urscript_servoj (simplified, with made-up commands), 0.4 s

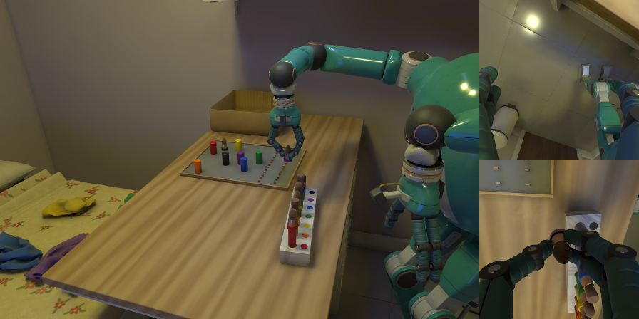R joints 111 52 -75 93 101 -91 -96, 507 -96 939, -6 1 -100, -95 32 7, 8, tips 0 -13 144, 12 13 146, -12 12 146. L joints 112 110 -87 125 -75 83 -51, 375 378 955, 0 0 -100, 0 -100 0, 126, tips 0 75 145, 12 -74 147, -12 -74 147. Torso joints 419. Camera 706 899 1411, -5 -90 -44, -100 8 -4
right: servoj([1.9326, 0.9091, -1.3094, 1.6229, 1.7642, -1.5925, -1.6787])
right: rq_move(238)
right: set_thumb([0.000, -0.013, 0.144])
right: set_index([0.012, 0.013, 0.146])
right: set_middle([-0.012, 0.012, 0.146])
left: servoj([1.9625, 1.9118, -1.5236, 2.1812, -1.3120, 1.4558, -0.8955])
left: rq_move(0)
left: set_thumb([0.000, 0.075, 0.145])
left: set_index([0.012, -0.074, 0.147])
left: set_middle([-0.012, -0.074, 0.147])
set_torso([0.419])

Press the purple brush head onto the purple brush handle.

right: servoj([2.0053, 0.7483, -1.3059, 1.5817, 1.8014, -1.6030, -1.5427])
right: rq_move(255)
right: set_thumb([0.000, 0.019, 0.124])
right: set_index([0.012, -0.014, 0.131])
right: set_middle([-0.012, -0.015, 0.131])
left: servoj([1.9626, 1.9092, -1.5237, 2.1821, -1.3125, 1.4556, -0.8923])
